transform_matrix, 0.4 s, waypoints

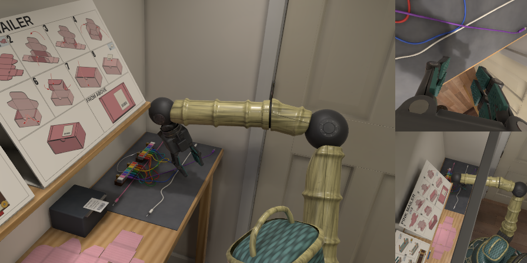R 608 -282 65, -21 -36 -91, -22 -89 41, 54. Base. Camera -118 454 763, 60 -64 -48, -70 -71 6
matrix: 0.953 -0.225 -0.205 0.608 -0.287 -0.886 -0.364 -0.282 -0.100 0.406 -0.908 0.065; gripper: 0.054
base: 0.000 0.000 0.000

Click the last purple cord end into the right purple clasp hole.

matrix: 0.727 -0.666 -0.168 0.617 -0.677 -0.736 -0.014 -0.381 -0.114 0.124 -0.986 0.061
